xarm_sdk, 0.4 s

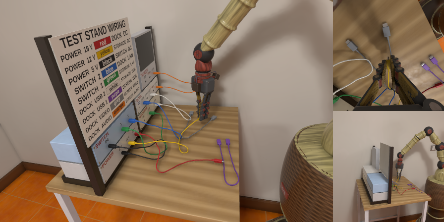R 489 -256 60, 5 5 -100, -70 72 0, 10. Base. Camera 515 573 549, 14 -87 -48, -99 -10 -10
arm.set_servo_cartesian([488.7, -256.2, 60.4, -179.9, 4.1, -135.9])
arm.set_gripper_position(64)
base.move(0.0, 0.0, 0.0)

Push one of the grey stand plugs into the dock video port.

arm.set_servo_cartesian([503.6, -269.4, 28.8, -179.5, 4.2, -123.7])
arm.set_gripper_position(0)
